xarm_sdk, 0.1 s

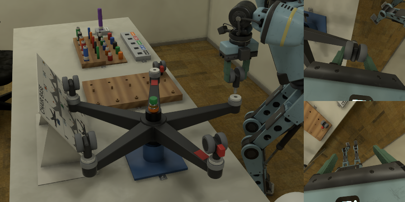R 402 -159 454, 0 0 -100, 0 -100 0, 110. L 187 495 231, 0 -1 -100, -85 -52 1, 51. Base. Camera 168 1633 803, 22 -83 -52, -97 -25 0
right.set_servo_cartesian([402.2, -158.8, 454.4, 180.0, -0.1, 0.0])
right.set_gripper_position(850)
left.set_servo_cartesian([186.6, 495.0, 231.0, 179.6, -0.3, -58.7])
left.set_gripper_position(396)
base.move(0.0, 0.0, 0.0)

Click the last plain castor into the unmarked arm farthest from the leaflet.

right.set_servo_cartesian([401.8, -158.8, 454.5, 180.0, -0.1, 0.0])
left.set_servo_cartesian([183.3, 499.6, 224.7, 179.7, -1.2, -58.7])
left.set_gripper_position(296)
base.move(0.1, 0.2, 0.0)
